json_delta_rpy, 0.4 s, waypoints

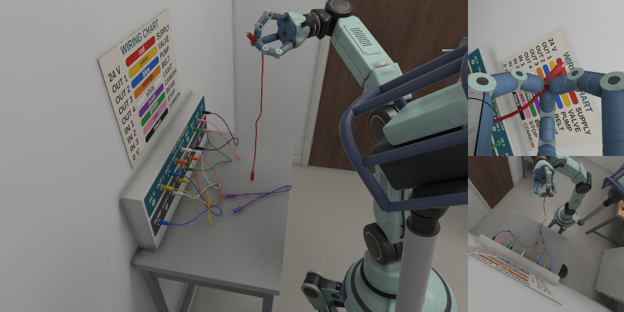R 435 -43 557, 61 79 -9, 71 -50 49, 7, tips 0 -11 133, 11 6 129, -8 6 134. Base. Camera 131 664 829, 35 -68 -64, -89 -45 -2

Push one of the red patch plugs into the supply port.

{"arm": {"position": {"x": 0.0, "y": 0.0, "z": 0.1}, "grip": 0.00, "thumb": {"thumb_x": 0.0, "thumb_y": 4.9, "thumb_z": -3.6}, "index": {"index_x": -1.1, "index_y": -0.1, "index_z": 0.5}, "middle": {"middle_x": 5.7, "middle_y": -5.2, "middle_z": -5.5}}, "base": {"forward": 0.1, "left": 0.0, "turn_left": 0.0}}
